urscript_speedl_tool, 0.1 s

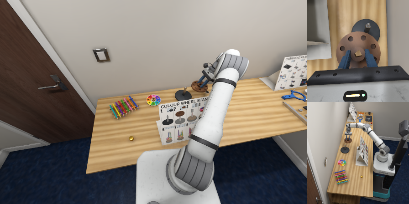R 374 614 668, -41 91 -10, -22 1 98, 37. Base. Camera 784, 0 78 62, 100 0 0

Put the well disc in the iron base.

speedl(in_tool([0.031, 0.015, 0.012, -0.04, 0.00, 0.09]), a=5)
rq_move(191)
set_base([0.000, 0.000, 0.00])
